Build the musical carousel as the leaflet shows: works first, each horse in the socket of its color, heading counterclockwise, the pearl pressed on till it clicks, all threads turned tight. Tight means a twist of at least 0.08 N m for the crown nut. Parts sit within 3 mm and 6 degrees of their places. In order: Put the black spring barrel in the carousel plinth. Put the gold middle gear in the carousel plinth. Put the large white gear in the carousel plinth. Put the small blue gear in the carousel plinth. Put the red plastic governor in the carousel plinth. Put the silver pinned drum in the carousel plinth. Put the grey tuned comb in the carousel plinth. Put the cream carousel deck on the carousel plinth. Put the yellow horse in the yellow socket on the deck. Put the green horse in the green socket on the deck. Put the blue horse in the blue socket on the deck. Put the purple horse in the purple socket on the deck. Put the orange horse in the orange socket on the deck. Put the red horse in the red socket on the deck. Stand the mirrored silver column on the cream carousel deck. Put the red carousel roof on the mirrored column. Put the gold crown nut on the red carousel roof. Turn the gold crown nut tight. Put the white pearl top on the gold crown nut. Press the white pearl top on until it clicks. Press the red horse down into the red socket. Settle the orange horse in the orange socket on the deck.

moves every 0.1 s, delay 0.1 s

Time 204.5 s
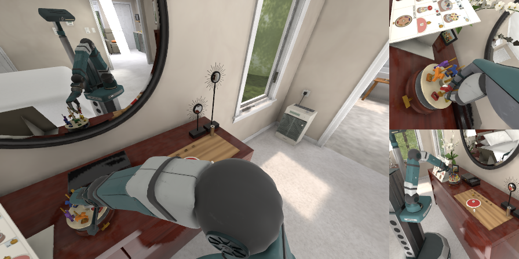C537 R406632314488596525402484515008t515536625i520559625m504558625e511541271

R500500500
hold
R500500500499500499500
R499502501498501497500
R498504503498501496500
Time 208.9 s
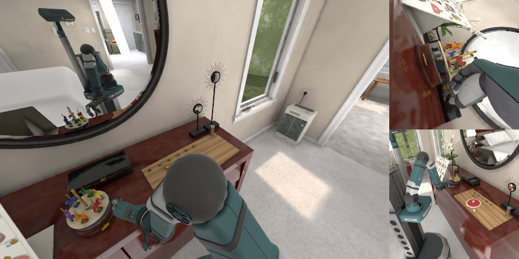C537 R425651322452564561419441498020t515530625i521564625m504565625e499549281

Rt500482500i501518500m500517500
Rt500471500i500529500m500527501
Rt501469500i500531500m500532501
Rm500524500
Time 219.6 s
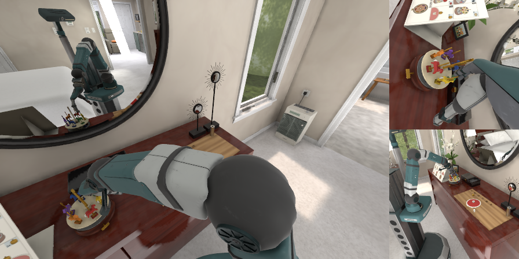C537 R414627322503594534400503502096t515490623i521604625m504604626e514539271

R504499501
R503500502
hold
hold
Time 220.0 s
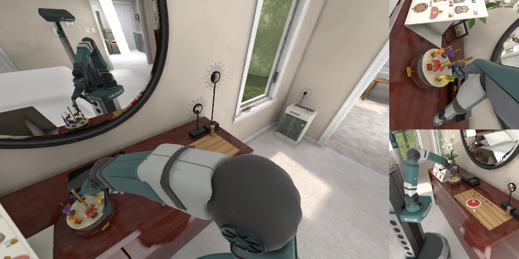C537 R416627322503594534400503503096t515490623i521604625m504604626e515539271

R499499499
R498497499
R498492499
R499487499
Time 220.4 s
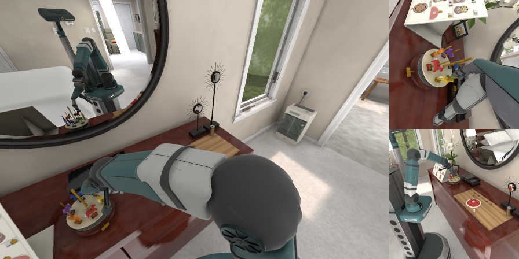C537 R416627322503594534400503503096t515490623i521604625m504604626e515539271

R500486500
R500489500
R500494500
hold
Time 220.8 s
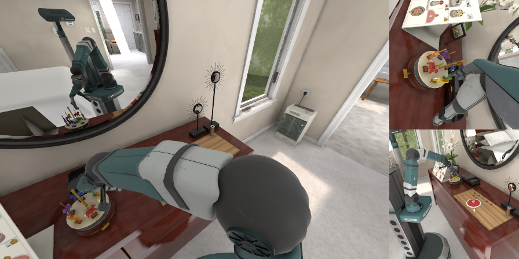C537 R415621322503594534400503503096t515490623i521604625m504604626e517538270

hold
hold
R498493500500501502500
R494486500500503505500
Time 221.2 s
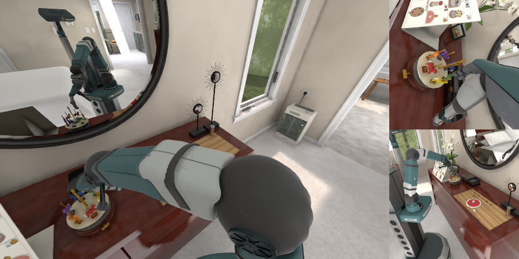C537 R415621322503594534400503503096t515490623i521604625m504604626e517538270

R488484500499506511500
R481487500498508517500
R476492499497509522500
R474494499496509525500
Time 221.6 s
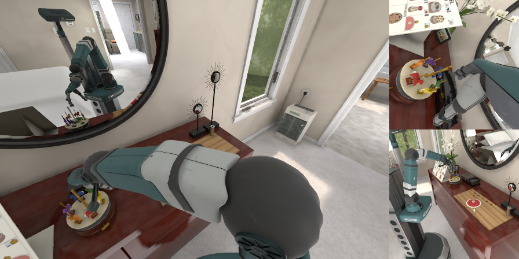C537 R408614322487594532402483513096t515490623i521604625m504604626e518538269

R474495500495509525500
R475497500494507525500
R477500499494506524500
R480504499495504521500
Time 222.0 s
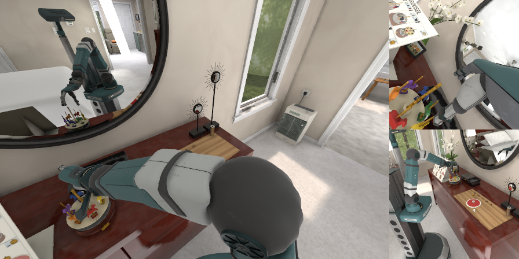C537 R397612322461587529415454525096t515490623i521604625m504604626e515539270

R486509500497502514500
R492513500498501508500
R497508499
R500503499
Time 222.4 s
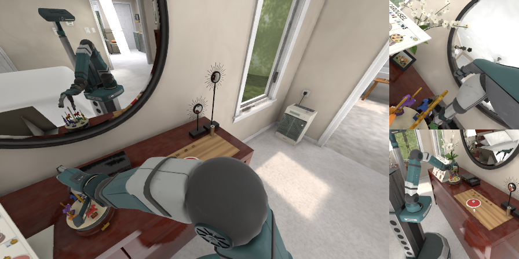C537 R390616322443578526429437532096t515490623i521604625m504604626e508542273

hold
hold
hold
R500500501
R497501503
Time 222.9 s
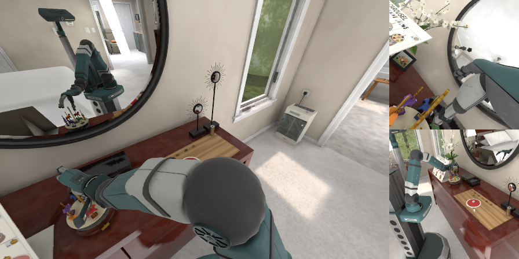C537 R390616322443578526429437532096t515490623i521604625m504604626e508542273

R494503506500501500500
R493504508
R493504509
R493503509500501500500
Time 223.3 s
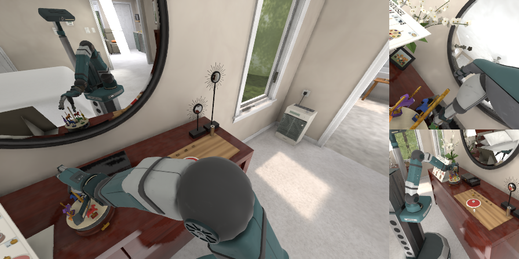C537 R388617324443578526429437533096t515490623i521604625m504604626e506544274

R493504509
R494503509
R495503508500501500500
R497501506
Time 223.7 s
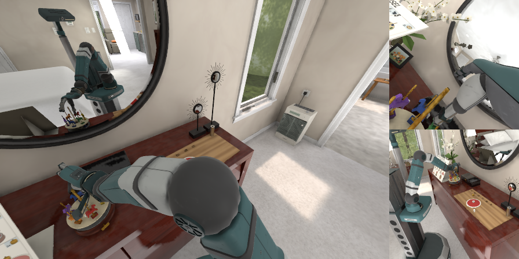C537 R385619328444578527429437533096t515490623i521604625m504604626e502546276

R499500505
R500500504
R500500504500501501500
R500500504
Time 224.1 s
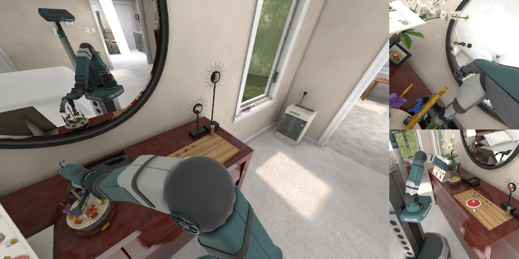C537 R384619330444578527430437534096t515490623i521604625m504604626e501547277

R501500504
R501500504
R501500504500501500500
R501500504
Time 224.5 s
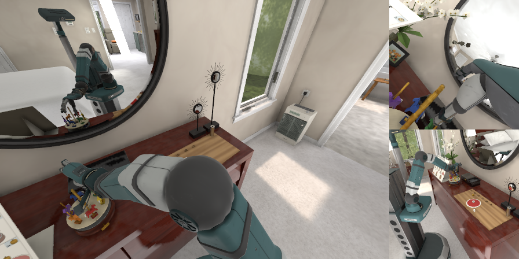C537 R384619332443578528431437535096t515490623i521604625m504604626e501547278

R501499503
R500499502
hold
R501500498
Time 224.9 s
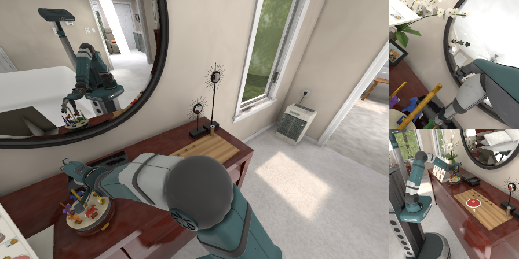C537 R384619333444578528431437535096t515490623i521604625m504604626e501547278

R502499495
R505497492500499500500
R508496489
R510495488500499500500
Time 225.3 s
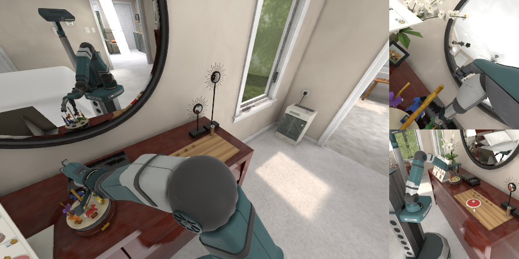C537 R385618331443578528431437535096t515490623i521604625m504604626e502546277

R510494487500499500500
R509495488
R508496490500499500500
R504497495
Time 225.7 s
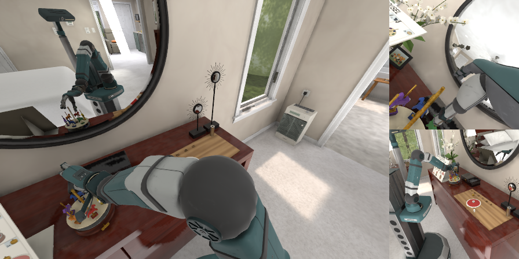C537 R389616326443578527430437534096t515490623i521604625m504604626e506543274

R501499498
hold
hold
R502495502498501497500t500502501i500499501m500499500
R503492504495502494500
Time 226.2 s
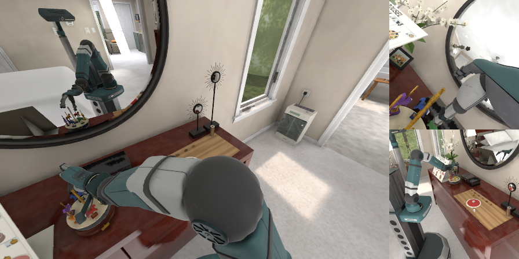C537 R390616324443577527430437533096t515490623i521604625m504604626e508543274

R505493506490503490500
R507497509486505485500t500501500
R509502511483506482500
R510505512482507481500
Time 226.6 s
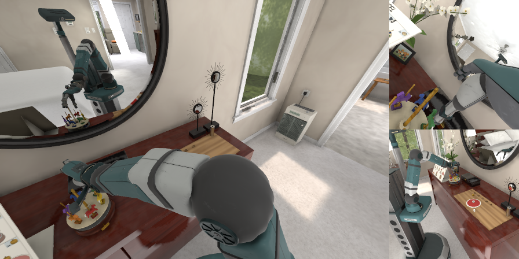C537 R393614327456588517423454544096t515491624i521603625m504603626e510541273

R510508513482508480500
R510510513482509480500
R510515514482510480500
R511520514483510480500
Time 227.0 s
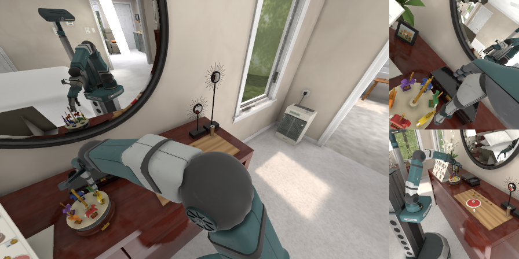C537 R397617330481598497421486560096t515491624i521603625m504603626e505545278

R510527512485509482500
R508532510488508485500
R505529506493505491500
R502521503497502496500t500499500
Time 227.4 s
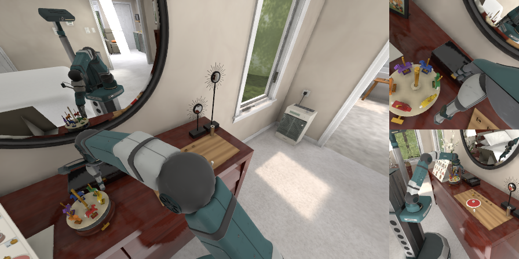C537 R402627335507596474432523570096t515492624i521603625m504603626e494554286

R501510501
hold
hold
hold
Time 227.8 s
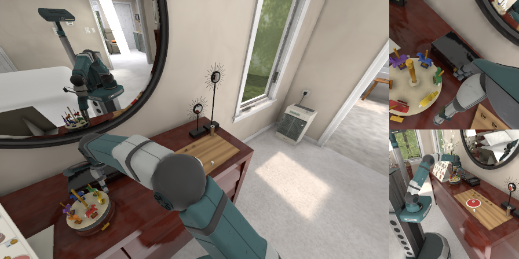C537 R403635336512594469436531571096t515491624i521603625m504603626e492557288

hold
Ri499500500m500493500
Rt500499500i497501500m500471494
Rt500498499i495502499m501448473
Rt500497499i495502499m502451456
Ri497502499m501471460
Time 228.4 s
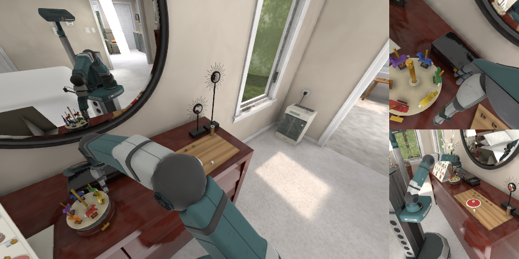C537 R403634336511594469436531571084t515490624i518604625m505573618e492557288

Rm500492476
Rm501498490
Rm500499494
hold
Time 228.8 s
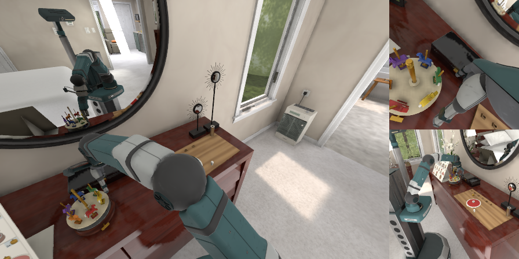C537 R403634336511595469436531571072t515488623i516606624m506545578e492557288

hold
hold
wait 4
R508500505500502501500t500504501i499495501
R518500512501504501500t500516502i499483502
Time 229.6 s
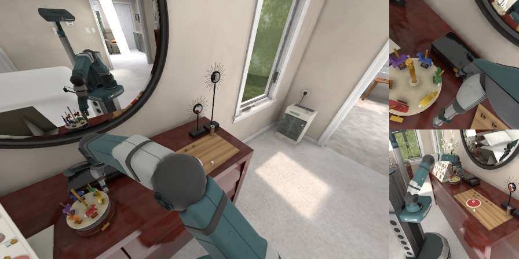C537 R403634336511595469436531571072t515488623i516606624m506544574e492557288

R532499522501507502500t500516501i500483501
R542500531501509502500t500513500i500487500
R549500536502511502500t500509500i500489500
R552500538502512503500t500512500i500487500
